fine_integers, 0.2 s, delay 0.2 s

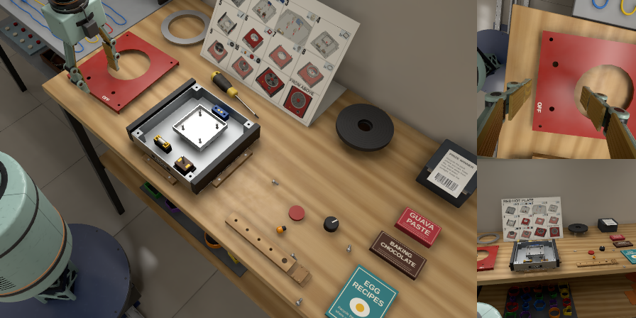R 377 -287 57, 0 0 -100, 70 -71 0, 98. Base. Camera -534 -585 947, 54 -6 -84, -12 -99 0
37655,-28733,5686,29004,11960,-37,9848,0,0,0

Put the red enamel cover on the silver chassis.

37551,-28813,4539,29061,11979,-13,9849,-13,4,-2
